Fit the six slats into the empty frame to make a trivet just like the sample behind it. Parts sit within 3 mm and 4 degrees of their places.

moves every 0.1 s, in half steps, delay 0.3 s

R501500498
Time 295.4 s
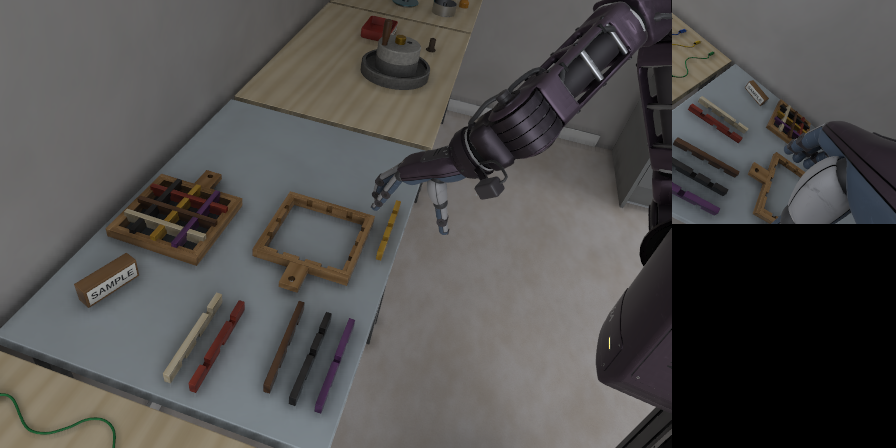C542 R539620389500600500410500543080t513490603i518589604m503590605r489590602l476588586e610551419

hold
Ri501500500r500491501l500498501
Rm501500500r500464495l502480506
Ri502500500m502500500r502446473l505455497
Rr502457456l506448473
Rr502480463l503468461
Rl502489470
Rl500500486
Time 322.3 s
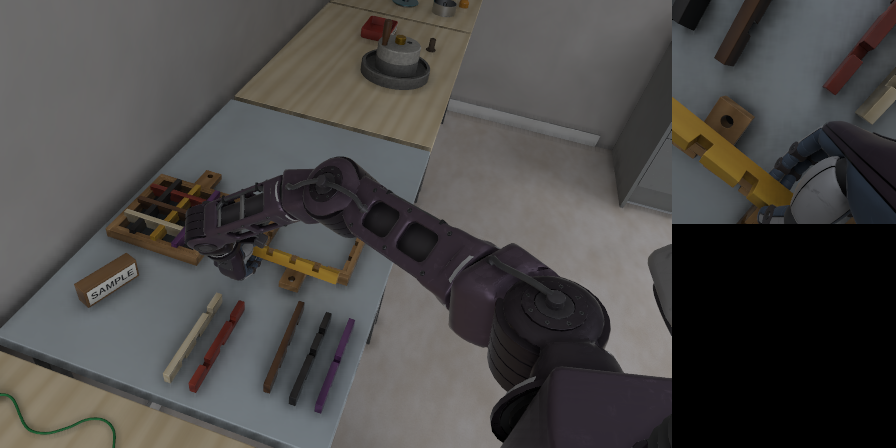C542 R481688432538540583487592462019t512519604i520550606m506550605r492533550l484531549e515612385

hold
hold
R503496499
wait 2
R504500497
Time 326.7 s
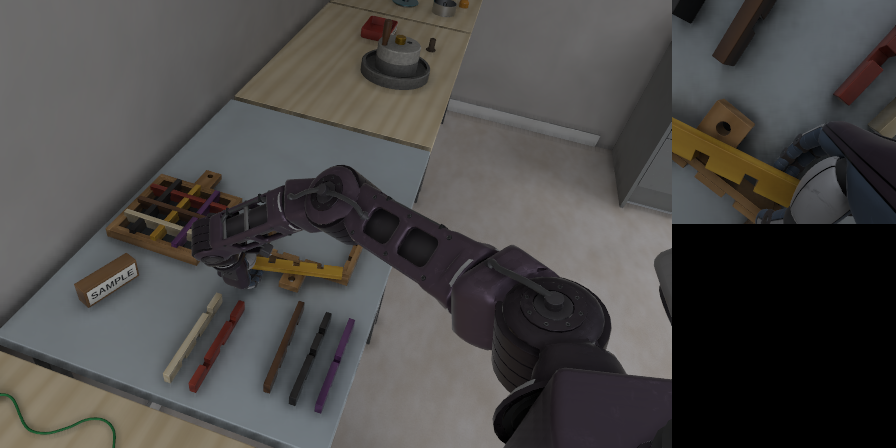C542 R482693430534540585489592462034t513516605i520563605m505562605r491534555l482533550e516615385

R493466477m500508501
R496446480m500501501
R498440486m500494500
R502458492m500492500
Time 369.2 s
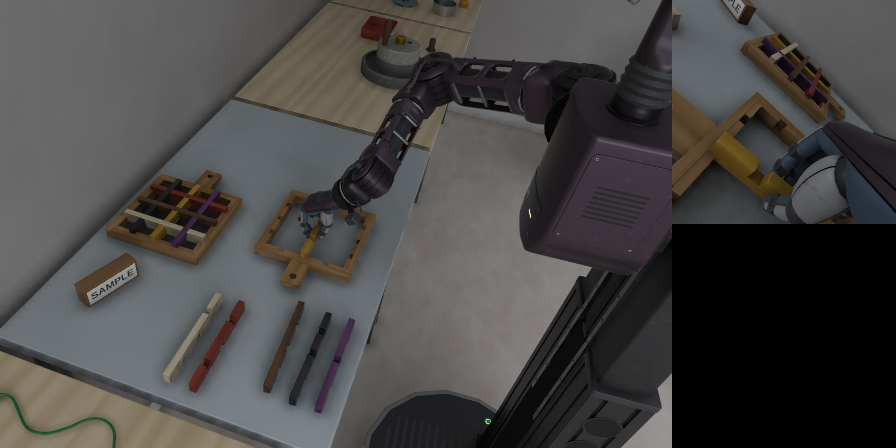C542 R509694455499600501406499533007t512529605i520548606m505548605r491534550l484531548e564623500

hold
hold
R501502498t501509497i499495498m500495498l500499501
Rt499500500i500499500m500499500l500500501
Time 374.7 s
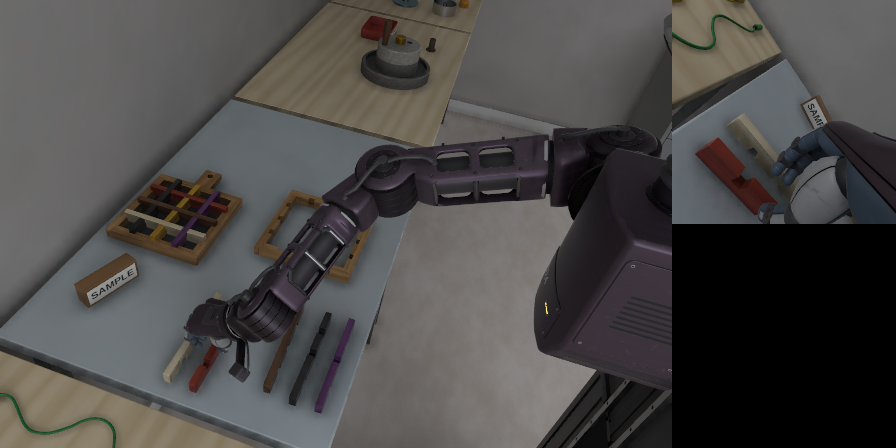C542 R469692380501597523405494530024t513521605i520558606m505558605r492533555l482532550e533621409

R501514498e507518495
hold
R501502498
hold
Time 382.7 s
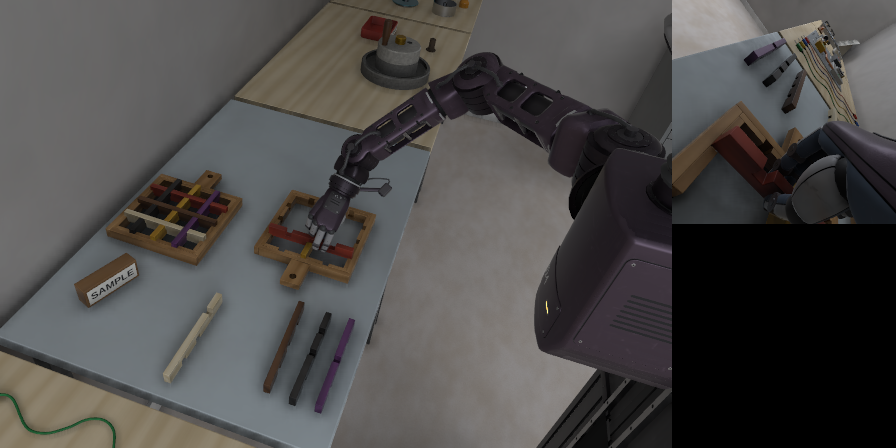C542 R513693447478598502465494406007t513529605i521548606m505549605r492533550l483531548e577607468

R502504496
R502510496
R502514496
R501510498
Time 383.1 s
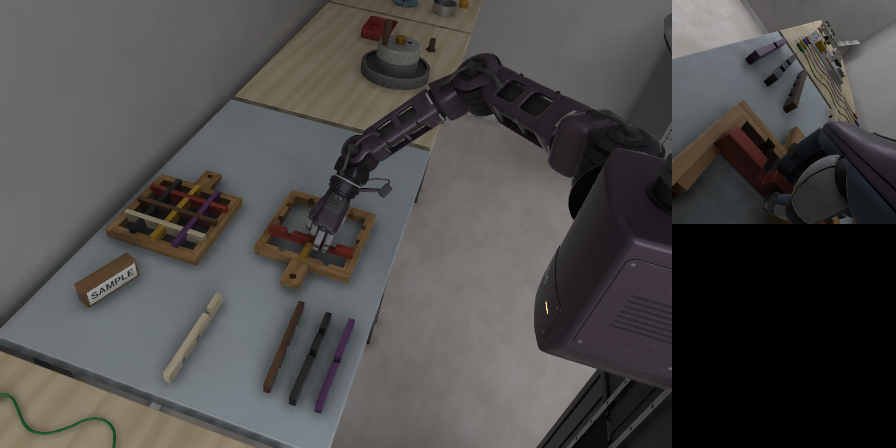C542 R513694447478598502465494406007t513529605i521548606m505549605r492533550l483531548e577608468

hold
hold
R501502498t502514495i498493497m500494497l500499501
R501504498t501505499i499498499m500498499
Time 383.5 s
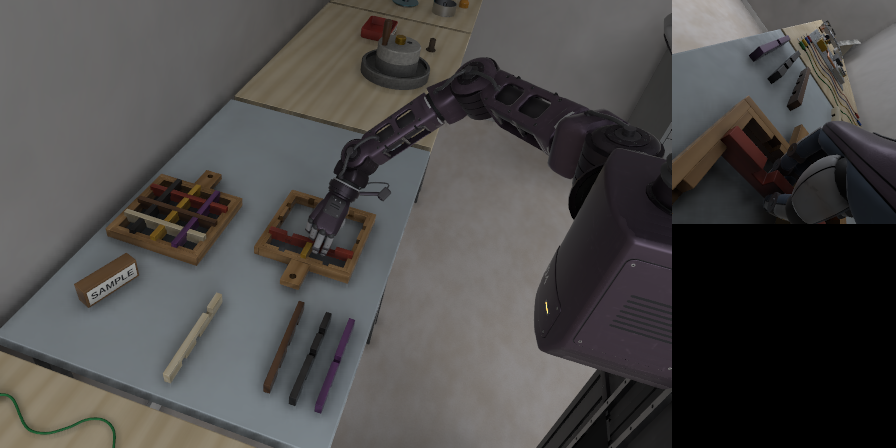C542 R513696447478598502465494406006t513529605i521548606m505549605r492533550l483531548e577609468

R501502498t500499500i500501500m500501500l500501500
R501500498t500497500i500503500m500503500l500501499
R499494497t500495500i500505500m500505500
R499484497t500491499i500511499m500510500r500500503l500501501
R501460498t500494499i500508499m500506500l500501501
R501436498t500497500e523464513
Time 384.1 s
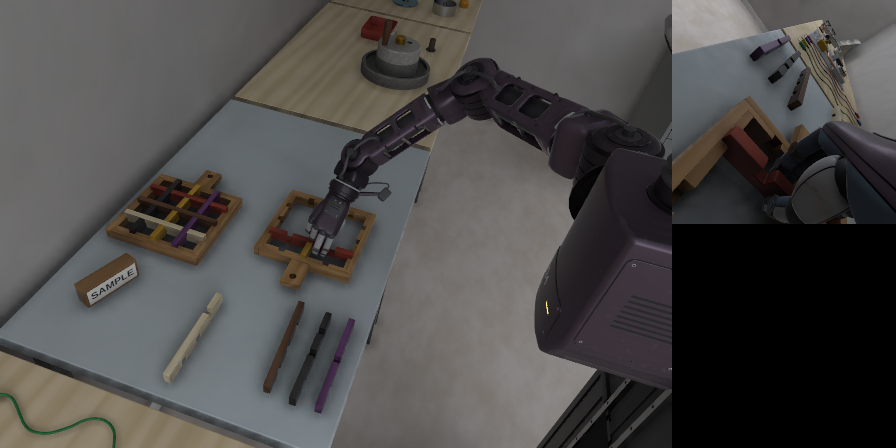C542 R513696447478598502465494406011t512526605i520550606m505551605r492534549l482531548e577610468

R502422496i499500500r500500502l500501501e532464516
R502422496e533468514
R501422498i500499500r500500502e528470511
R501428498e527472508
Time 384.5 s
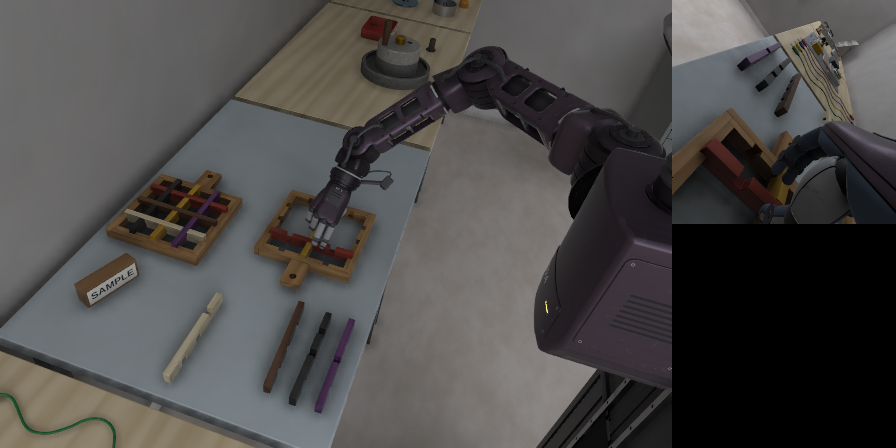C542 R513687447478598502466494406026t512520604i520559605m505558605r492534552l482532549e579605469

R499452497r500500502
hold
R501498498
hold
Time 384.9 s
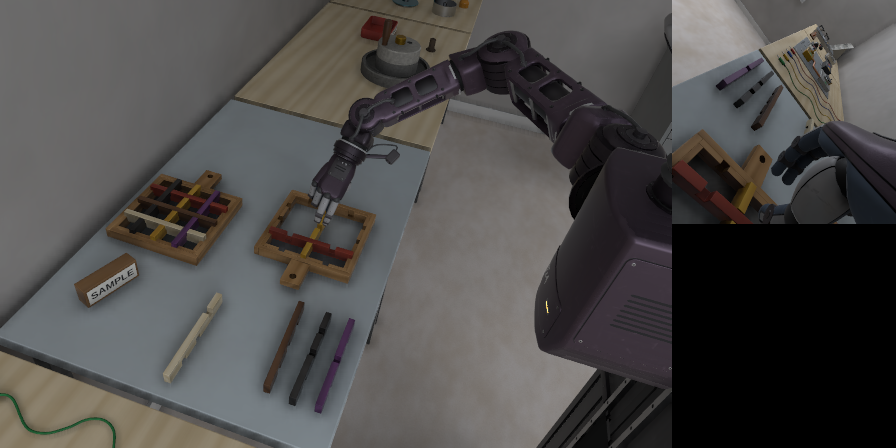C542 R513671447478597502465494406025t512520605i520558605m505558605r492533554l482533550e585598472

hold
R495498491499502502500
R484494477496506505500
R469488459490510506500
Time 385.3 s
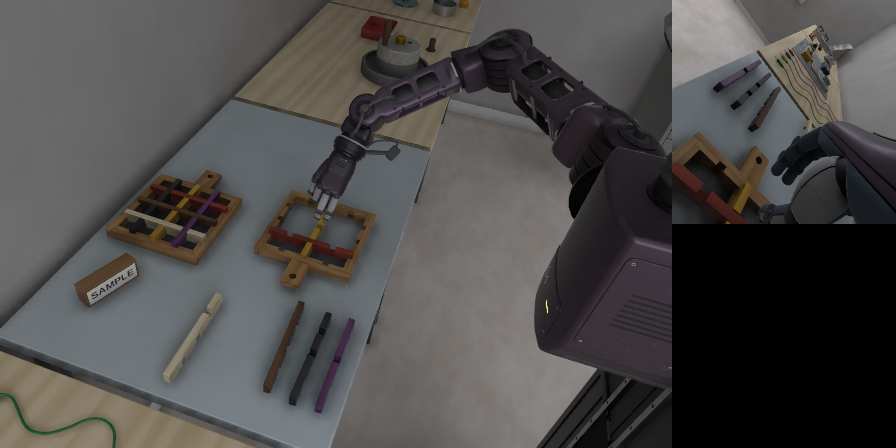C542 R513671447478598502466494406025t512520605i520558605m505558605r492533555l482533550e586597472

R453484440483518507500
R442478421478526509500e467502491
R437472405471532510500e460500487
R434468393467538509500
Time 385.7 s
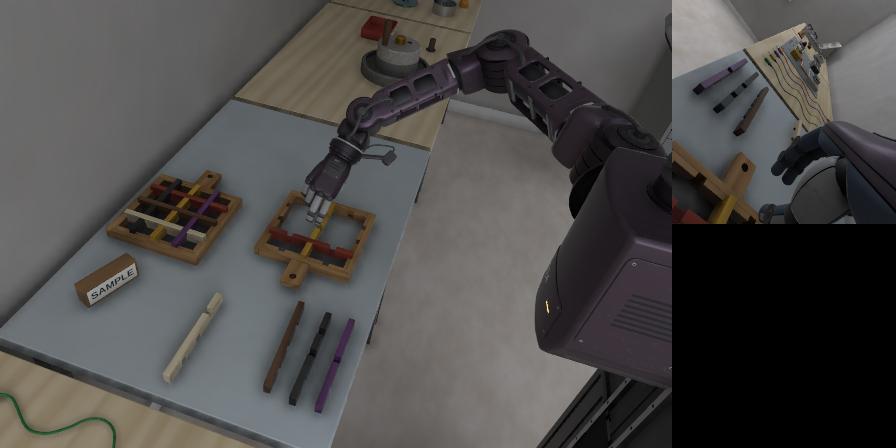C542 R509669442475597498461488409025t512520605i520558605m505558605r492533555l482533550e584597471

R437468386463544502500
R446470386460548496500
R457478386458552491500
R473488390459556483500e447518468
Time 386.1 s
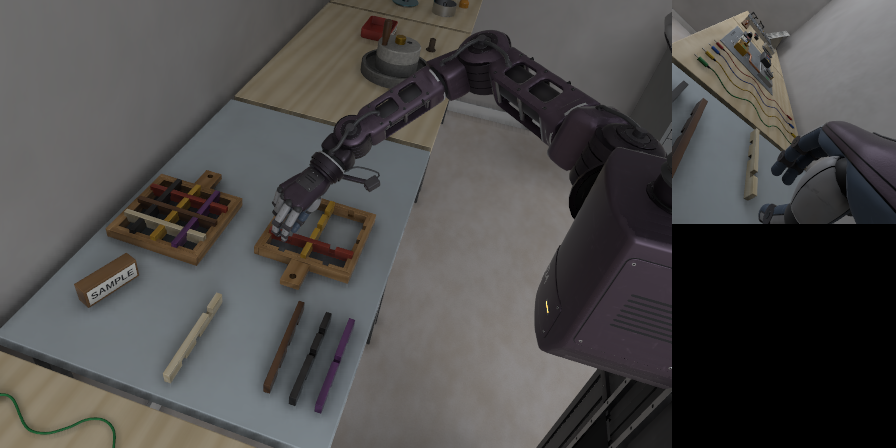C542 R495664422468593485441468426025t512520605i520558605m505558605r492533555l482533550e576597468

R489500397465556476500e445518463
R507512410472556471500e447514462
R525520421477554469500e447512457
R540526435485550466500e454514458
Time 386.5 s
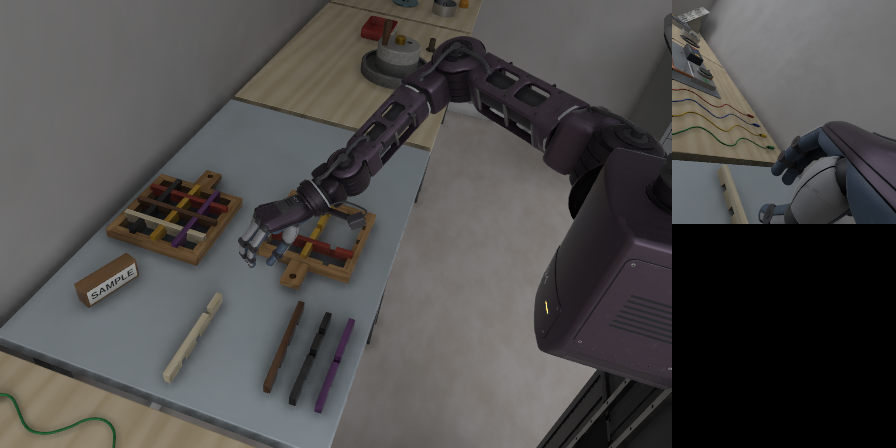C542 R487660399468590471416459464025t512520605i520558605m505558605r492533555l482533550e564599462

R552528447494544466500e459512460
R557528459501538470500e462510460
R559526469507532472500
R557518478508526475500
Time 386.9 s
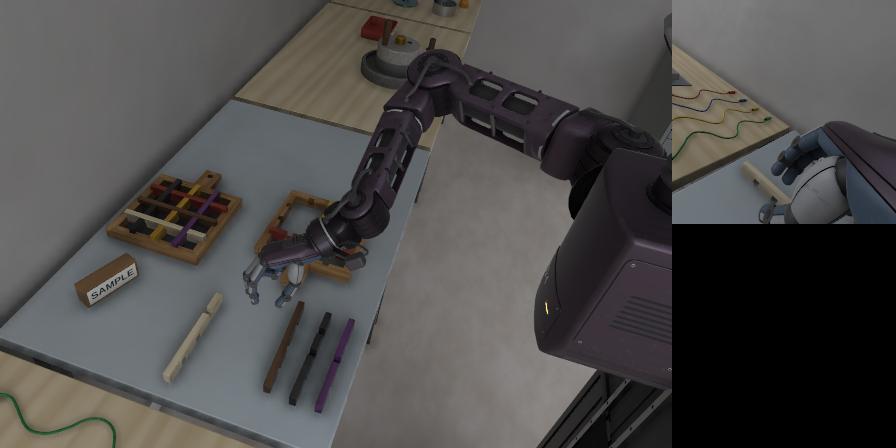C542 R493665383478592468403478504025t512520605i520558605m505558605r492533555l482533550e553602453

R549512486509520482500
R535508492508514488500
R520506494506508492500
R511502496
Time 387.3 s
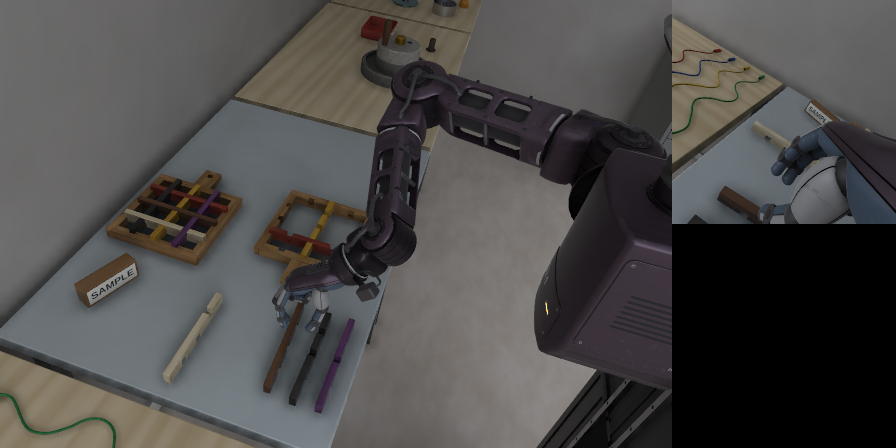C542 R504669378489596474403495523025t512520605i520558605m505558605r492533555l482533550e546604445

R504500497
hold
hold
R501520498
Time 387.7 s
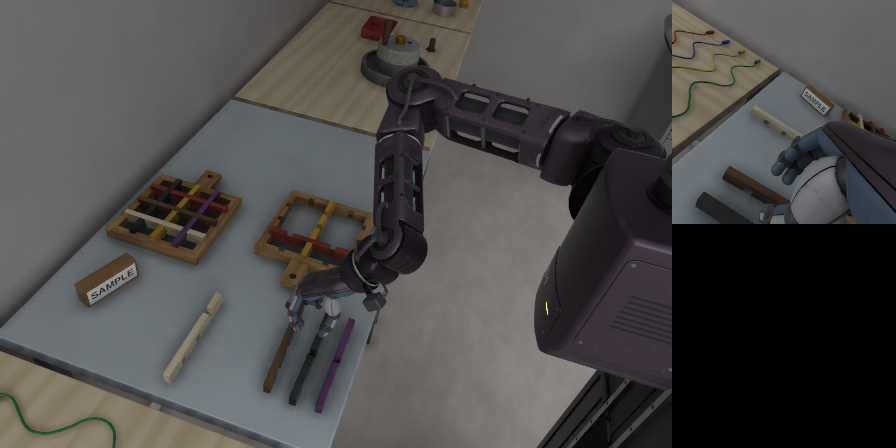C542 R509671377493597478405500530025t512520605i520558605m505558605r492533555l482533550e544605443

R501544498
R501562498e500538491
R499568497
R500562496
R502550496
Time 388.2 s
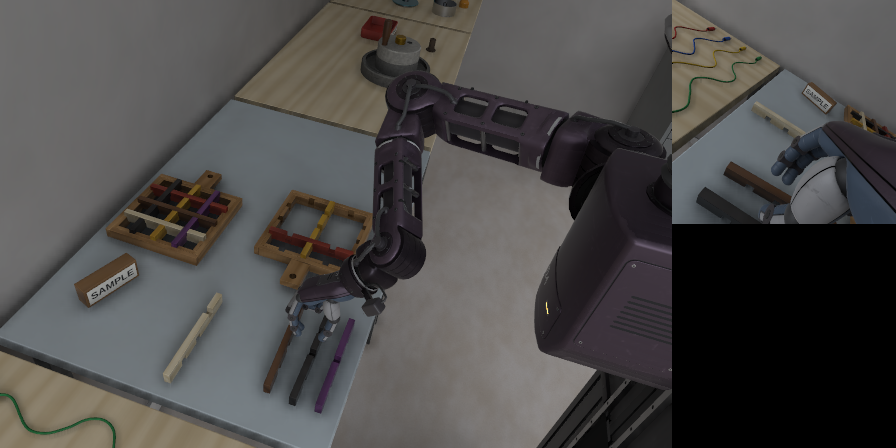C542 R509675378493597479405500530025t512520605i520558605m505558605r492533555l482533550e544608442

R503526499
hold
R501500498
hold
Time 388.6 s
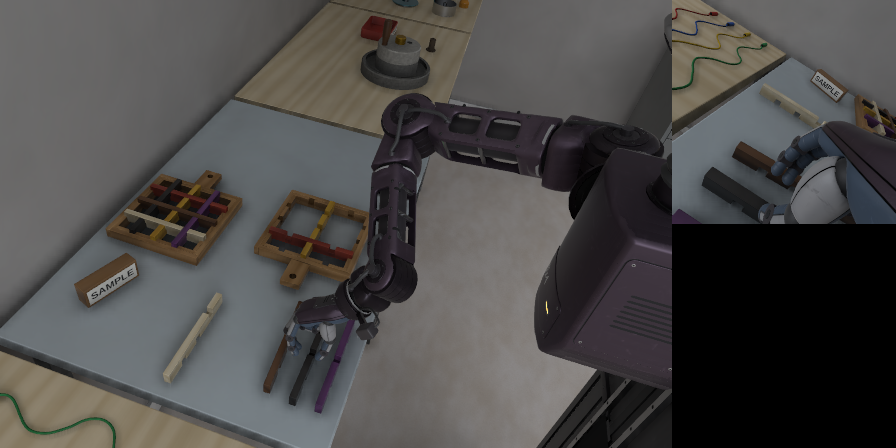C542 R509688377494597479405500530025t512520605i520558605m505558605r492533555l482533550e545617440

R499502497
R501516498
R501532498e499514493
R501536498e501522489
R502532496e502520492
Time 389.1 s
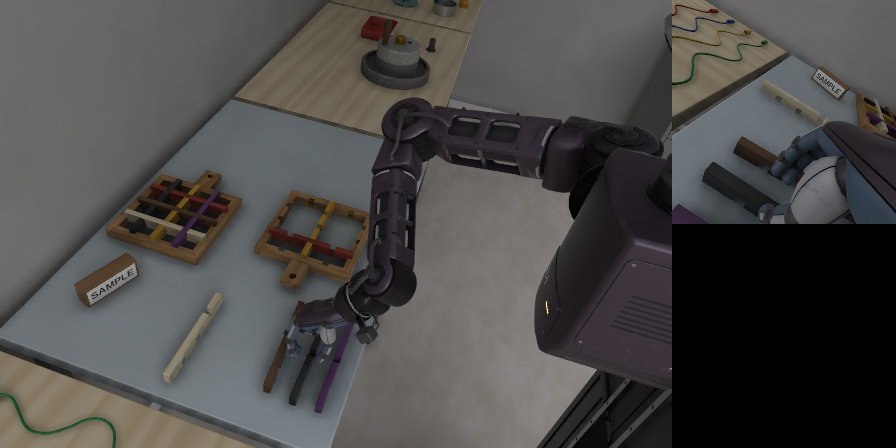C542 R509689378493597479405500530025t512520605i520558605m505558605r492533555l482533550e545618440

R502524496
R501516498
R501508498
R501502498
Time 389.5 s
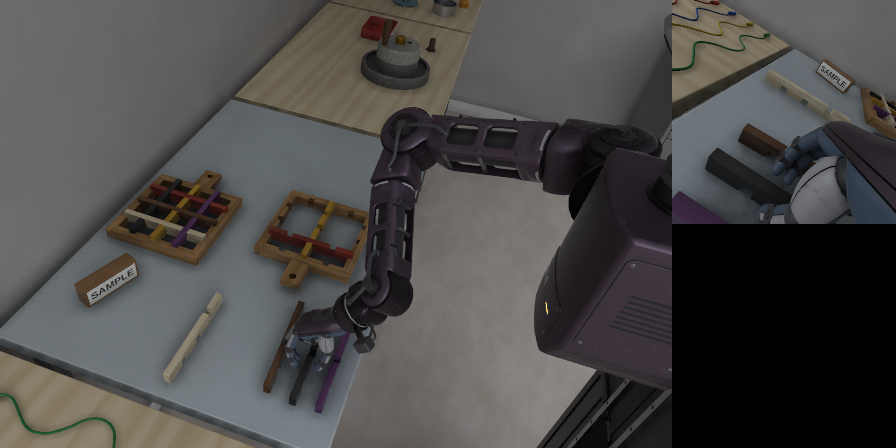C542 R509695378493597479405500530025t512520605i520558605m505558605r492533555l482533550e545622439

hold
hold
Rt500506500i500496500m500495500
hold
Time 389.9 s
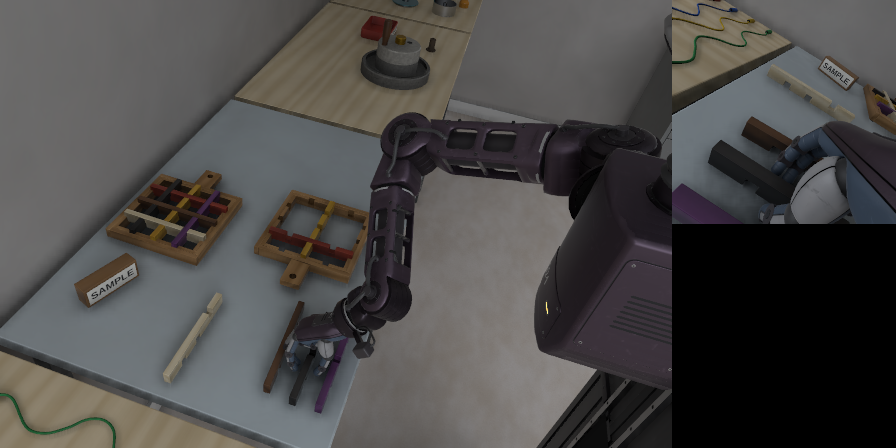C542 R509698377493597478405500530025t512520605i520558605m505558605r492533555l482533550e545623438

Ri500496500m500495500
Rt500505500i500496500m500495500
Rt500505500i500496500m500495500
Rt500505500i500496500m500495500
Rt500501500i500495500m500499500
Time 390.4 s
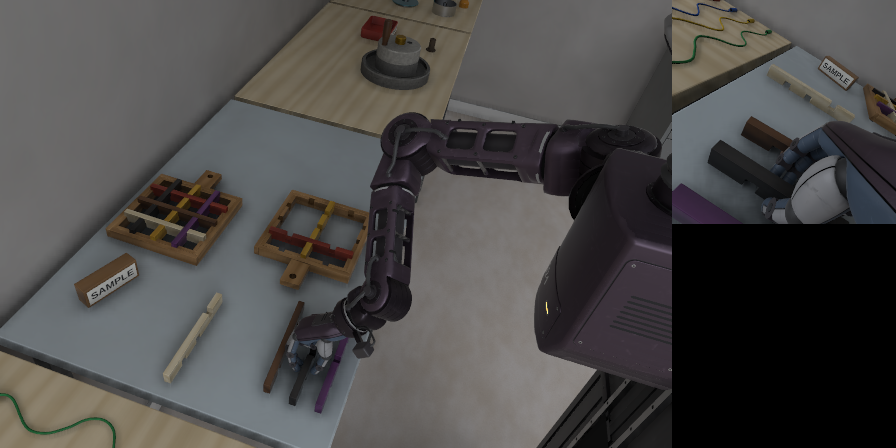C542 R509698378493597478405500530014t512526605i520554605m505553605r492533555l482533550e545623438

Rt500502499i500498500m500499499
Rt501509497i499498499m500496498r500500499
Rt502517494i498496498m499493497r500500498l500500498
Rt502520492i498493497m499491496r500500497l501500498
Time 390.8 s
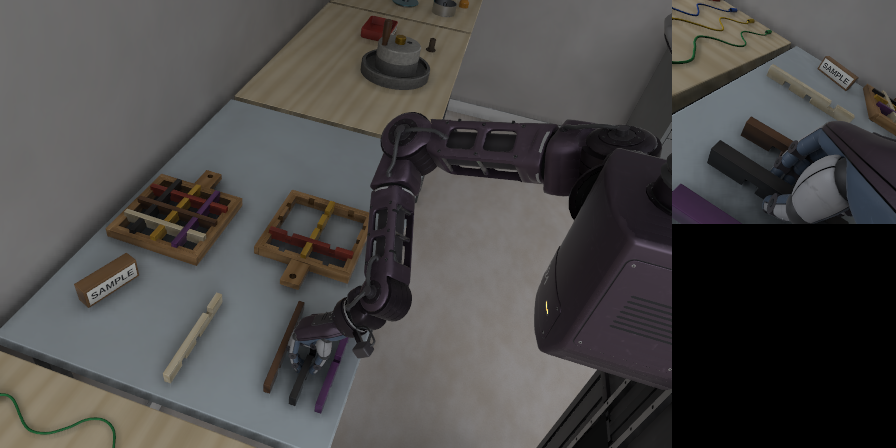C542 R509698378493597478405500530009t512528605i521550606m506550606r492533555l482533550e545623438

Rt502519493i499492497
Rt502517494i499491497m500490496r500500498l501501498
Rr500500498
Rr500500498l500500498
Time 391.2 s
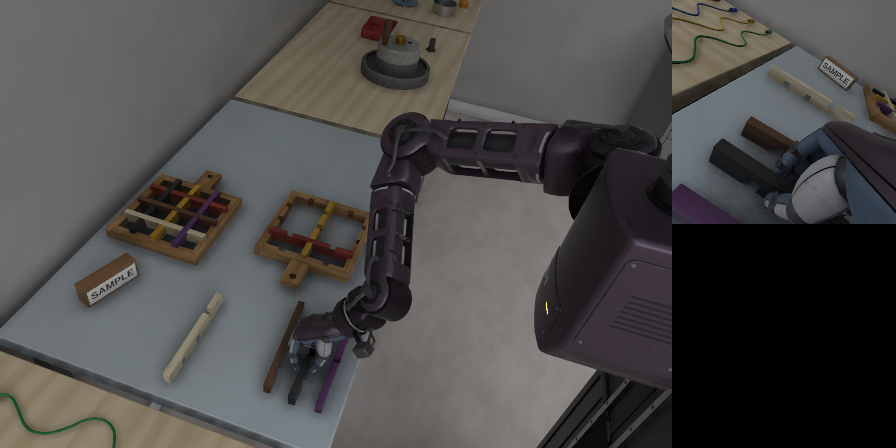C542 R509698378493597478405500530007t513530604i520550605m505550605r492533554l482533549e545623438

hold
Rr500500498l500500498
Rl501499501
hold
hold
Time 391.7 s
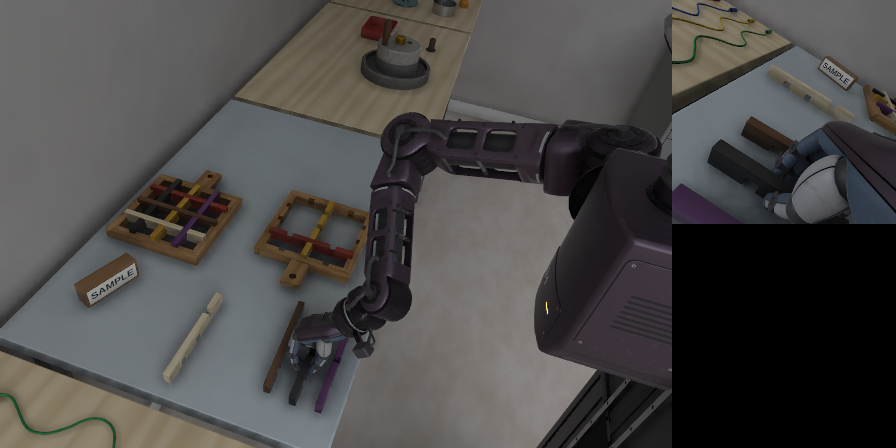C542 R509698378493597479405500530007t513530604i520550605m506549605r492533550l482533546e545623438

Rl501499502
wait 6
R501472498
R503446504
R510436529e511450538
R521444559e531446561
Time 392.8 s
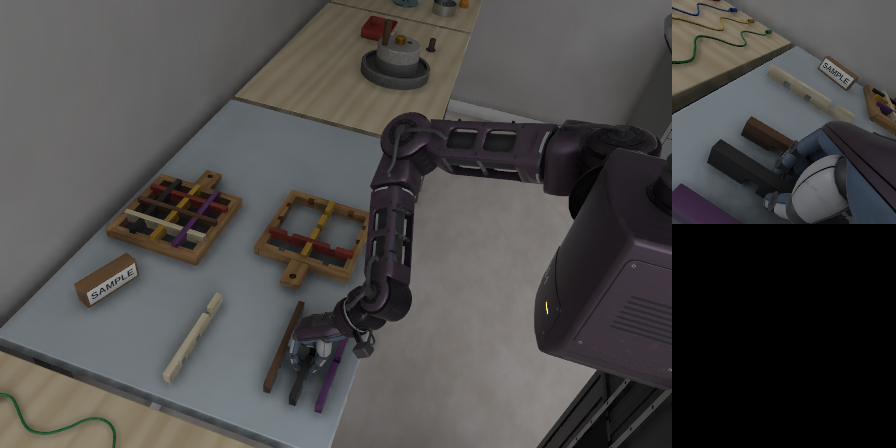C542 R509698378493597479405500530007t513530604i520550605m506549605r492533550l483531548e545623438

R530464585e556456578
R536484601498502499500e578470584
R537496608e599486585
R537500608
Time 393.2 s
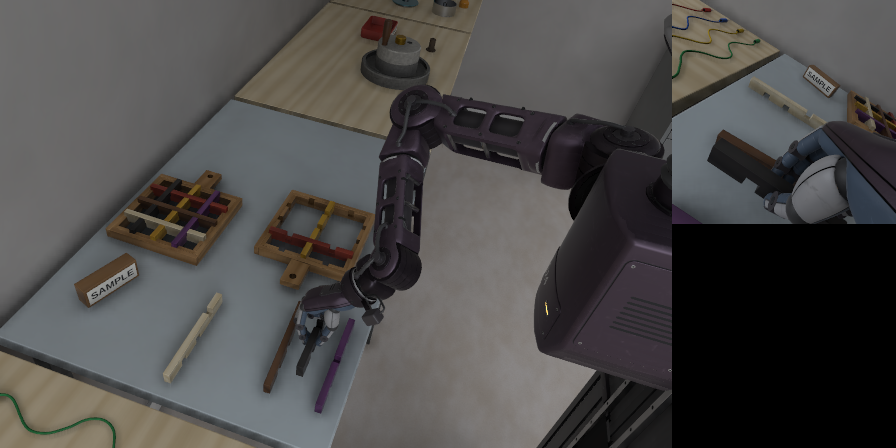C542 R512686386493597478405500530007t513530604i520550605m506549606r492533550l483531548e548614446

R538500607e618492568
R536500606499500502500e622490556
R537500604
R536500601e610484530
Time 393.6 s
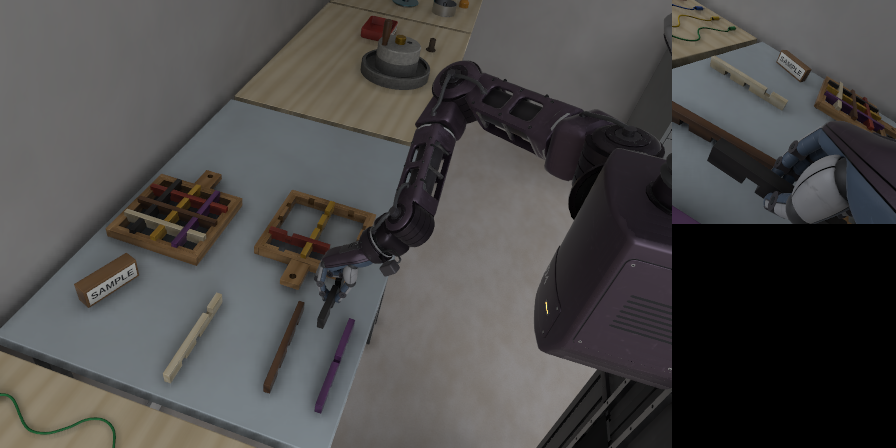C542 R519685409493597477405500531007t513530604i520550605m506549606r492533550l483531548e568610463

R529500587e593486520
R524500571
R512500539
hold
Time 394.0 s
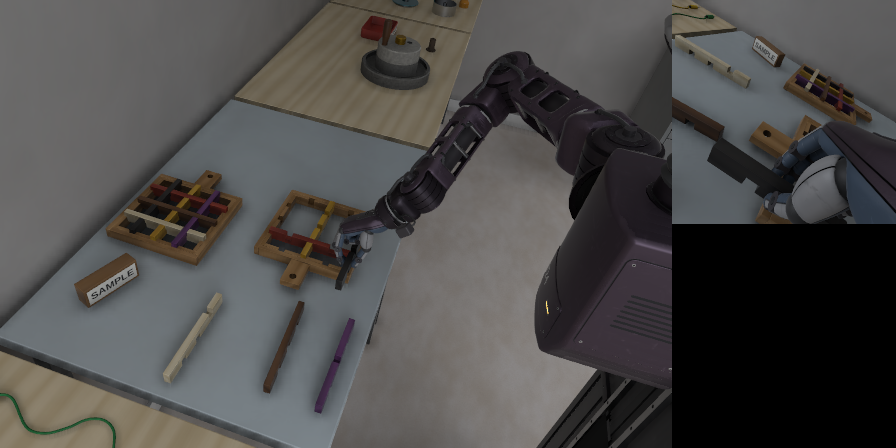C542 R527685431492597477405500531007t513530604i520550605m506549606r492533550l483531548e592607473

hold
hold
hold
R501498498
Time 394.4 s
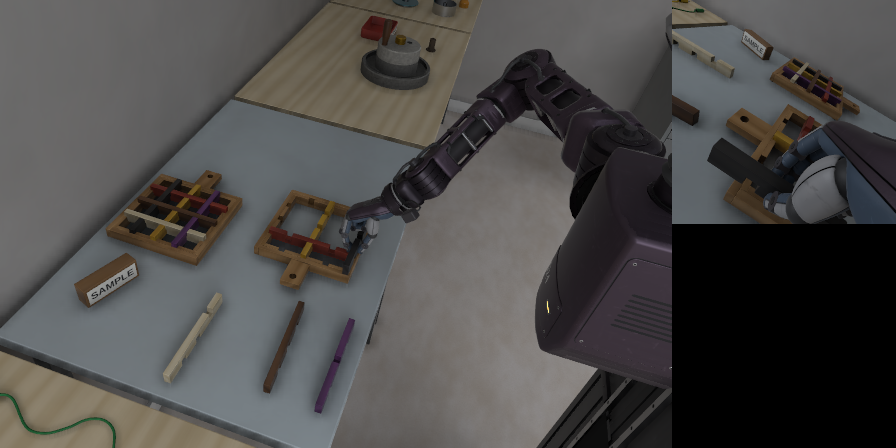C542 R529685438492597477405500531007t513530604i520550605m506549606r492533550l483531548e601606474

B504497500
B513490500
B525482499
R496504505498500499500 B531477499
R493506505 B529479499
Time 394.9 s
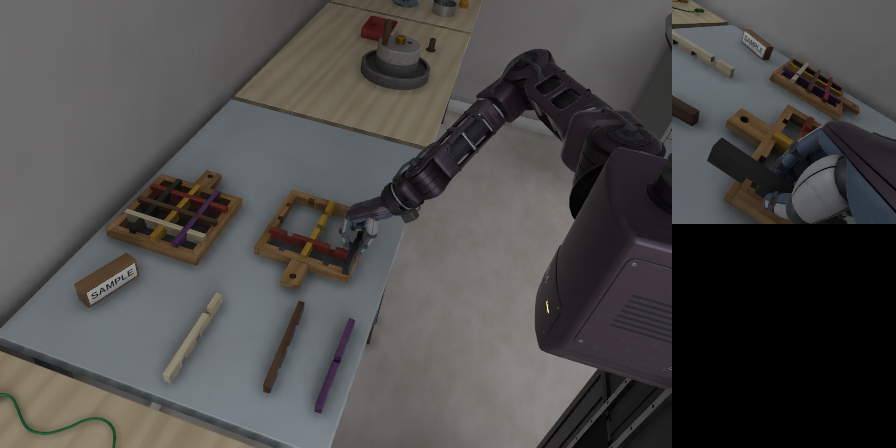C542 R529685438492597477405500531007t513530604i520550605m506549606r492533550l483531548e601606474

B517488500
hold
hold
hold
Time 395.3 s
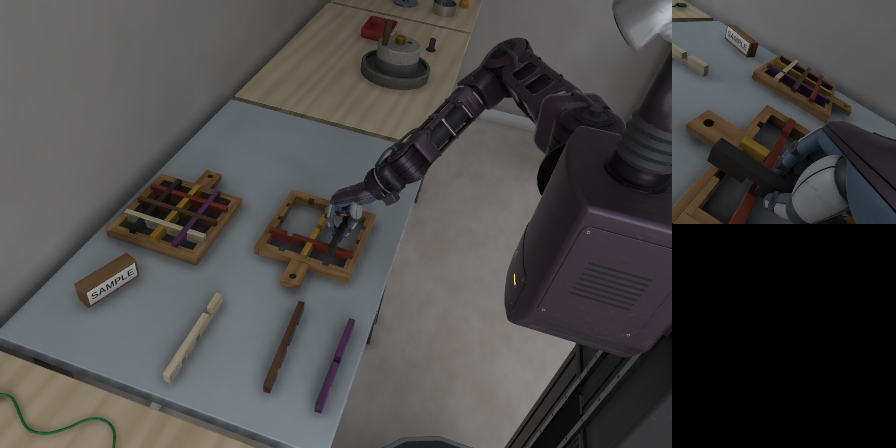C542 R522685449492597476405500531007t513530604i520550605m506549606r492533550l483531548e593606485

hold
hold
hold
hold
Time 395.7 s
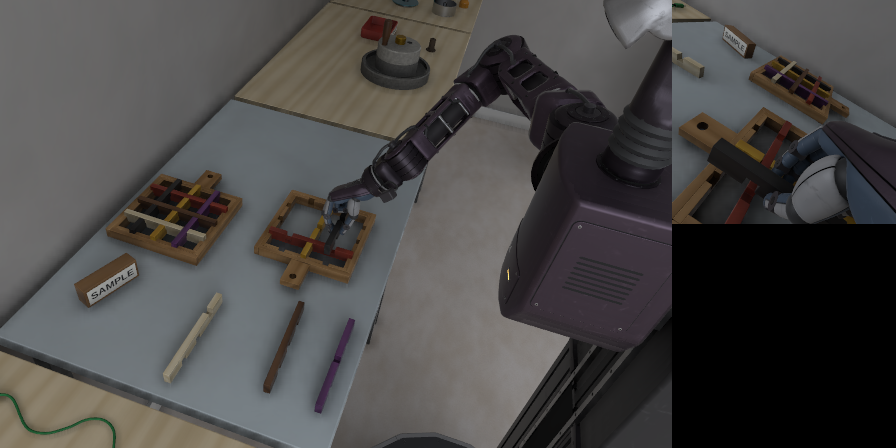C542 R521684450492597477405499531007t513530604i520550605m506549606r492533550l483531548e592606487

hold
hold
hold
R503510499505502503500
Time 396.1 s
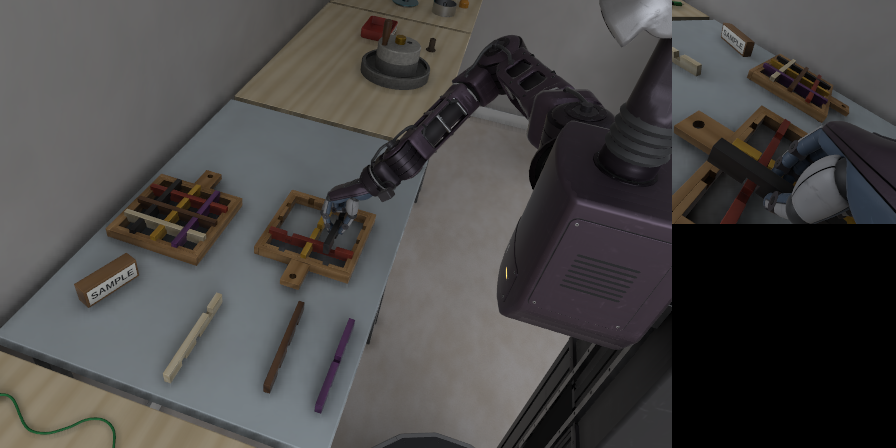C542 R520685451492597476405500531007t513530604i520550605m506549606r492533550l483531548e592606487

R505520498509502504500
R506516496507500503500
hold
R499500497
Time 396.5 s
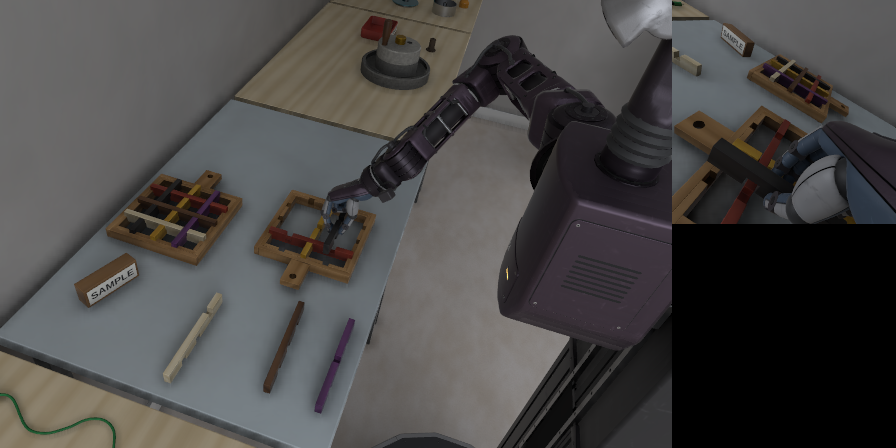C542 R520686451491597478405499531007t513530604i520550605m506549606r492533550l483531548e592606487

hold
hold
hold
R501506498503500499500
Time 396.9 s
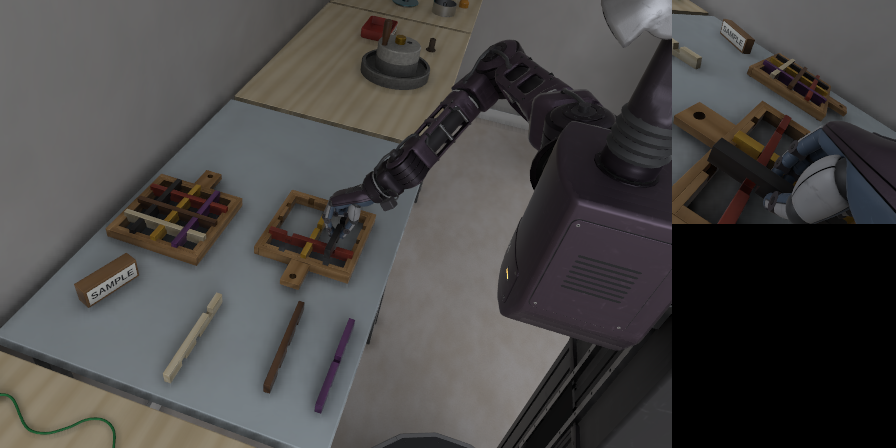C542 R521688451490598481405496531007t513530604i520550605m506549606r492533550l483531548e591608486

R499514497505502498500
R499518497
R499518497503500499500
R501512498
R500506496
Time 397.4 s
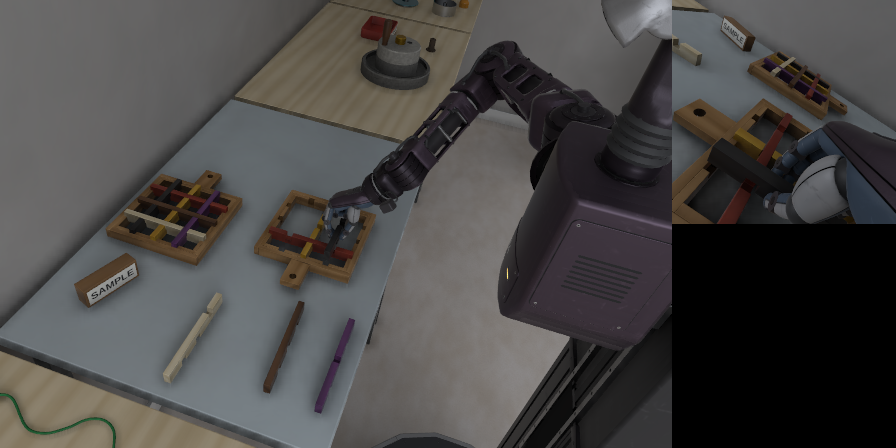C542 R521689451490598482405497532007t513530604i520550605m506549606r492533550l483531548e590609486

R499504497
hold
R502502501
R502504501
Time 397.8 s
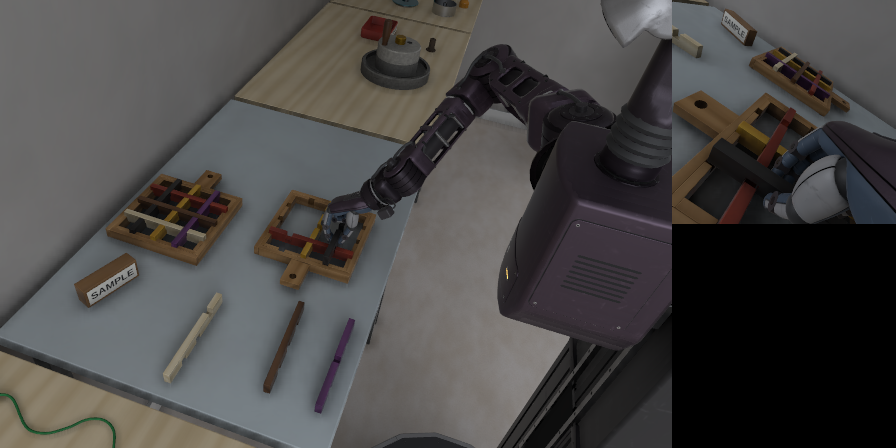C542 R520692451491598483405497532007t513530604i520550605m506549606r492533550l483531548e589610486

R503502499
R502502496
R500502496
R498504495
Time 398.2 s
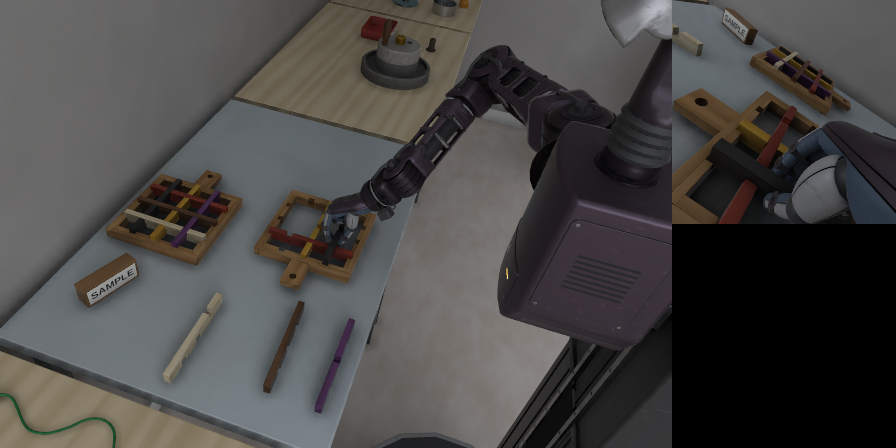C542 R521693451491598483405497532007t513530604i520550605m506549606r492533550l483531548e588611486

R499510497
R500514500
R501510498
hold
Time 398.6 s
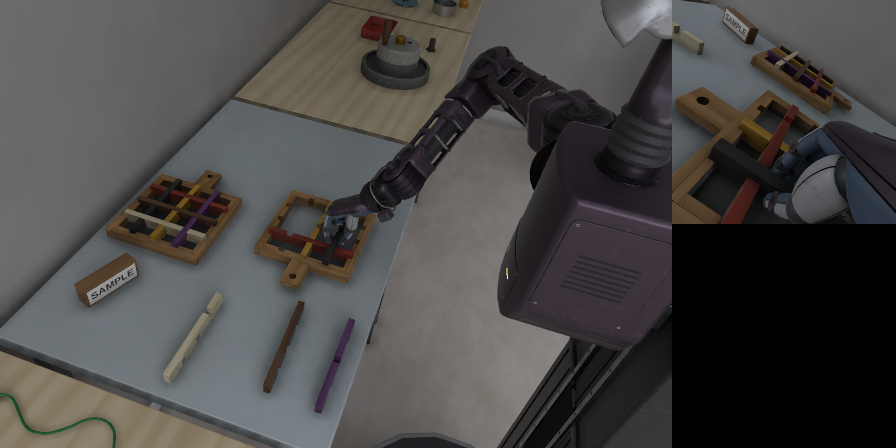C542 R521694451491598483405497532007t513530604i520550605m506549606r492533550l483531548e588611485

hold
R498504499t501509497i499496499m499495498l500499501
Rt500499500i500499500m500499500l500500501
Rt500498500i500502500m500502500l500501500
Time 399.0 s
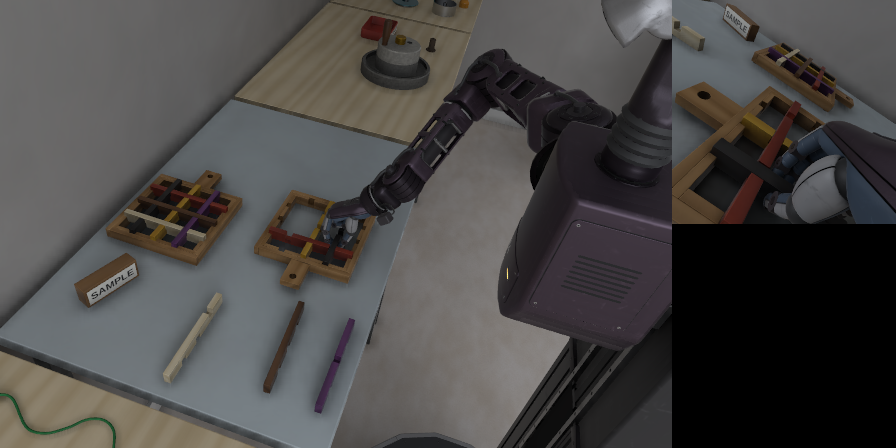C542 R521696451491598483405496532007t513530604i520550605m506549606r492533550l483531548e588612485

R501500498t500496500i500504500m500504500l500501499
R501494498t500492500i500509500m500509500r500500501l500501500
R499484497m500508500r500500503l500500501
R496462494t500495500i500504500m499505500l500501502
R487444485t500499500
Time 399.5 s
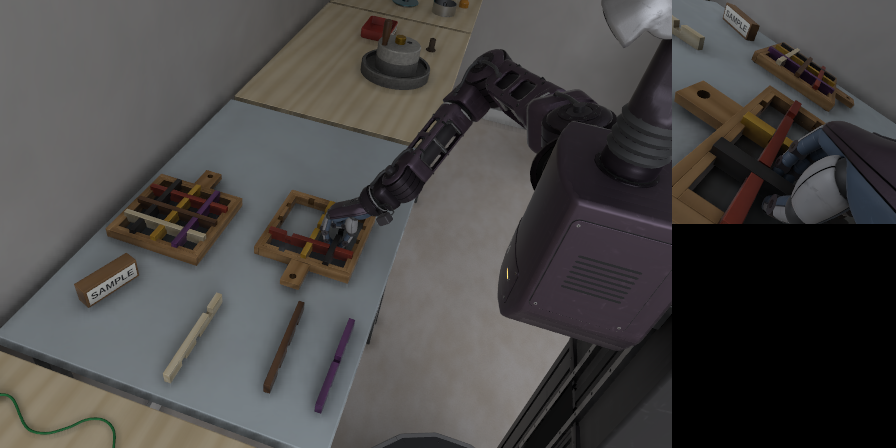C542 R521696451491598483405497532011t513527605i520551605m506551606r492533550l483532548e587612485

R461450457503500499500m499499500r500500502e455482496
R434468429505500498500e404494483
R418484412506500496500r500500502
R413494408507500495500
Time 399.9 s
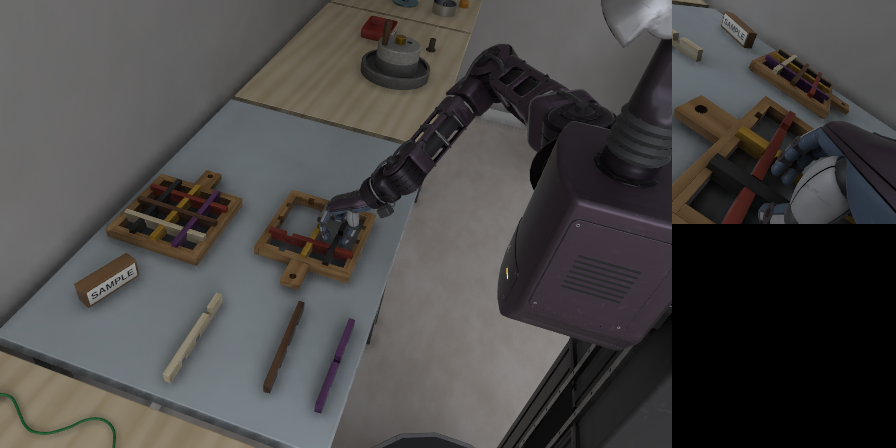C542 R520689450491598483405497532025t513520605i520558605m505559606r492533552l482532549e589609486

R416500407506500496500
R420500408508498497500r500500501e388512433
R420498408508498497500e393508422
R418498408505500498500e403504416
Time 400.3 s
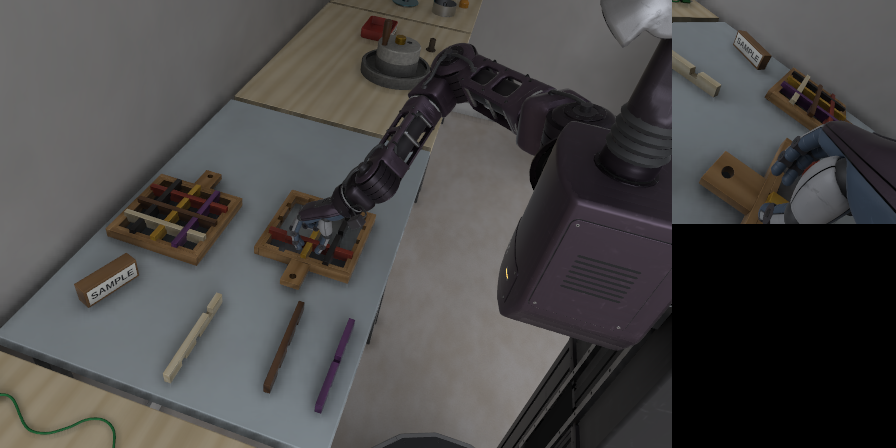C542 R504685434494599487405498531024t513521605i520558605m505558606r492533554l482533550e566610480

R418498408505500498500e414506410
R416498407508500497500e422506403
R418498408508498497500e430506396
R419498410505498498500e441508392
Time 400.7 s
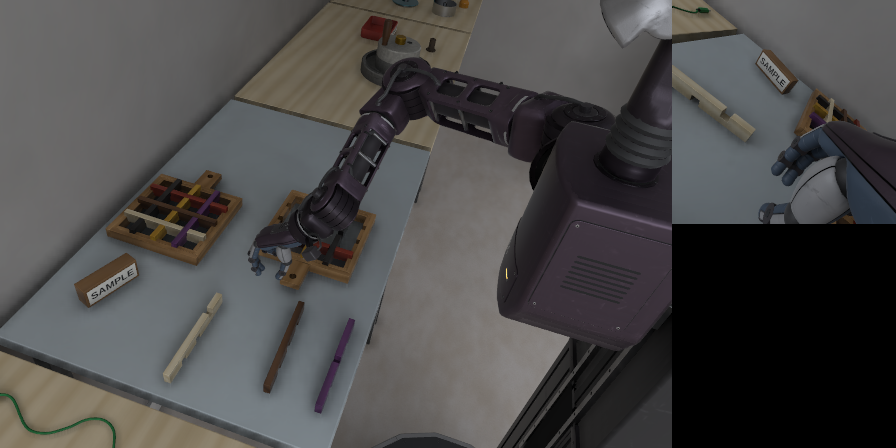C542 R487685415496600492405499531024t513521605i520558605m505558606r492533555l482533550e543612464

R425500415505500498500e455512394
R434506424505500498500e467514398
R452516444
R469522463
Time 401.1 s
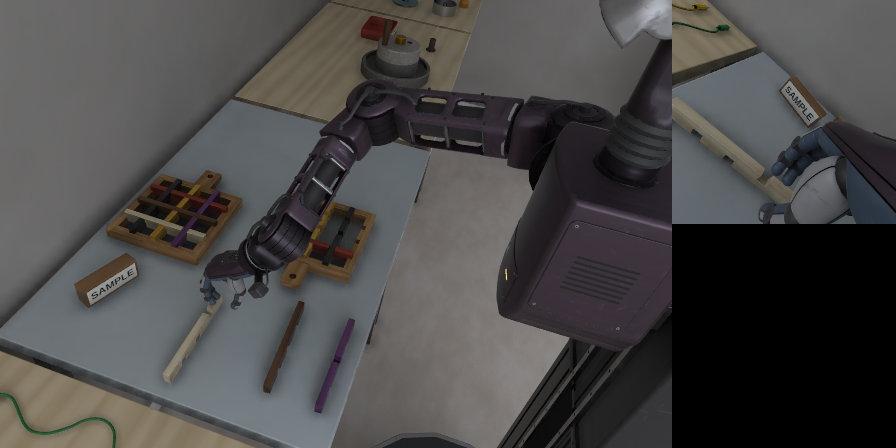C542 R469685397499600497405500530024t513521605i520558605m505558606r492533555l482533550e528613442

R485516484502500501500
R497506496
hold
R503500499
